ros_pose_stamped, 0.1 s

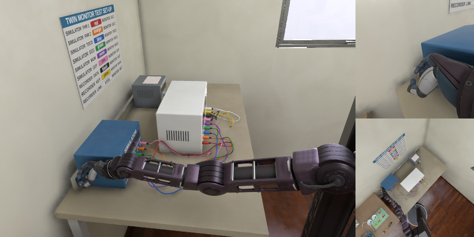R 221 -881 87, 62 -53 -57, -59 -80 10, 7, tips 14 25 90, 15 53 92, 5 37 62, -8 34 56, -17 33 50. Base. Camera 628 -306 666, -78 -37 -49, -41 91 -4
pose: {position: {x: 0.2205, y: -0.8806, z: 0.0871}, orientation: {x: 0.848, y: -0.257, z: 0.424, w: 0.185}}
gripper: {position: 0.0074}
thumb: {thumb_x: 0.0140, thumb_y: 0.0251, thumb_z: 0.0900}
index: {index_x: 0.0146, index_y: 0.0534, index_z: 0.0916}
middle: {middle_x: 0.0053, middle_y: 0.0367, middle_z: 0.0619}
ring: {ring_x: -0.0083, ring_y: 0.0341, ring_z: 0.0561}
little: {little_x: -0.0174, little_y: 0.0328, little_z: 0.0503}
base: {forward: 0.0000, left: 0.0000, turn_left: 0.000}

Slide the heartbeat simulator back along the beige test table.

pose: {position: {x: 0.2097, y: -0.8806, z: 0.0877}, orientation: {x: 0.853, y: -0.240, z: 0.429, w: 0.172}}
thumb: {thumb_x: 0.0141, thumb_y: 0.0256, thumb_z: 0.0899}
index: {index_x: 0.0143, index_y: 0.0532, index_z: 0.0915}
middle: {middle_x: 0.0053, middle_y: 0.0368, middle_z: 0.0621}
ring: {ring_x: -0.0083, ring_y: 0.0331, ring_z: 0.0551}
little: {little_x: -0.0177, little_y: 0.0326, little_z: 0.0502}
base: {forward: -0.0001, left: 0.0000, turn_left: -0.001}
